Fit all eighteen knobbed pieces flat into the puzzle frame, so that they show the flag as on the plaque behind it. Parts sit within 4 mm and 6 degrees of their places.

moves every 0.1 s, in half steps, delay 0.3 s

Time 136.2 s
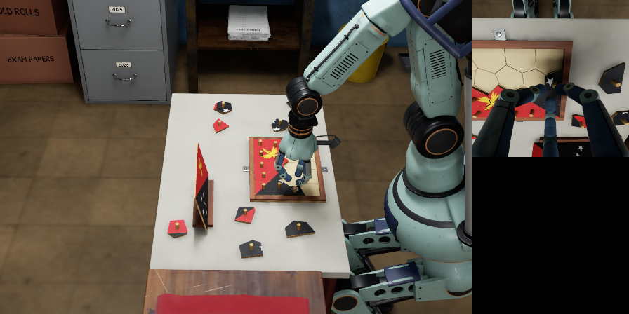C541 R543780554500600500449500414017t500483646i514508646m486508646e604655562

R491502612502546499500
R492502609502546499500
R493500611502546499500
R491500612502546499500
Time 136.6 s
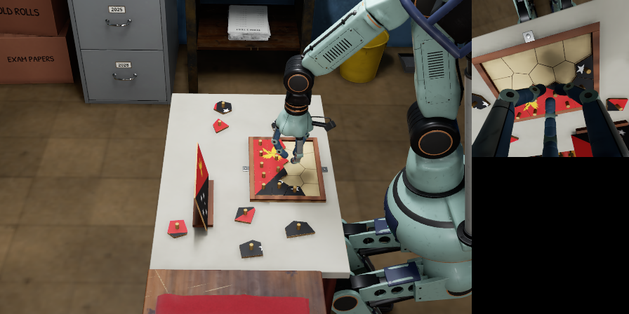C541 R542777573500600499427500432017t500483646i514508646m486508646e604655562

R491502612502546499500
R493504602502544499500
R494506593503540501500
R493510573503532501500
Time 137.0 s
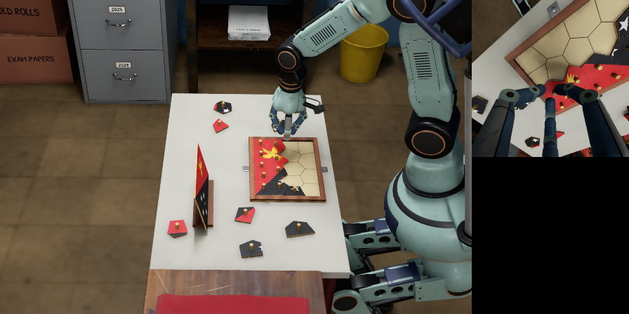C541 R540777597500600499408500460017t500483646i514508646m486508646e597657565

R496516554502522499500
R496516535502514499500
R498512521502508499500
R500506509502504499500
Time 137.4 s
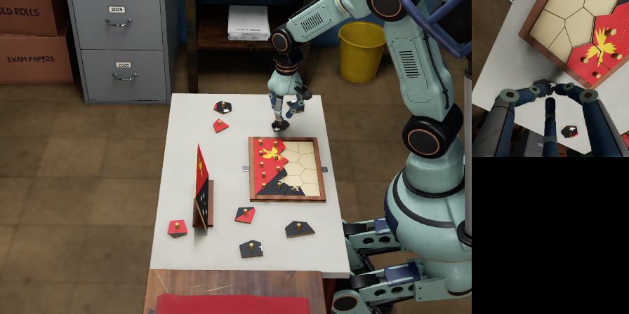C541 R539779617500600499401500489017t500483646i514508646m486508646e589661573

hold
hold
hold
hold
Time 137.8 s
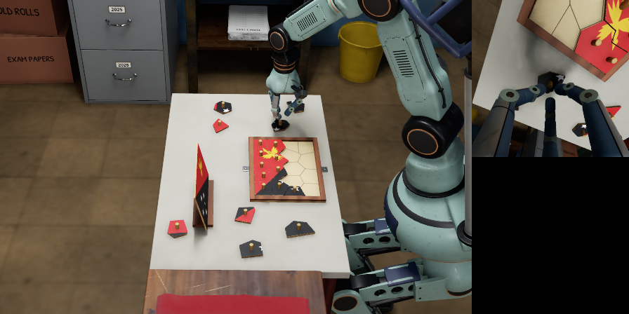C541 R538781622501600499400501496017t500483646i514508646m486508646e586663576

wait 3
R500512500
R500522500
R500528500
R500530500
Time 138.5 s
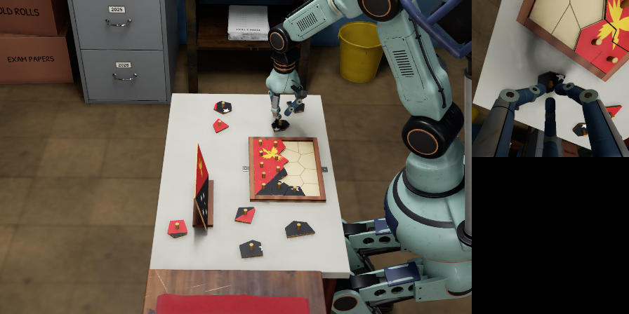C541 R538781622501600500400501496017t500483646i514508646m486508646e586663576

R500524500
R500516500
R500508500
hold
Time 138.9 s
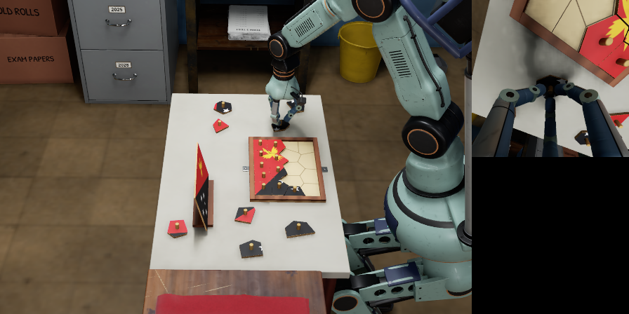C541 R538787622501600500400501496017t500483646i514508646m486508646e584665578

hold
Rt500504500i496498500m504498500
hold
Rt500504500i496498500
Rt500504500i496498500m504498500
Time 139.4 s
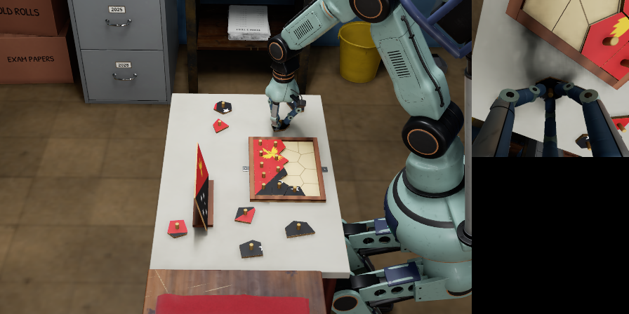C541 R538789622501600500400501496017t500483646i514508646m486508646e582665579

Rt500504500i496498500m504498500
Rt500500501i499500500m502499500
Rt500504498i494496496m505497496
Rt500509495i488493492m511493492
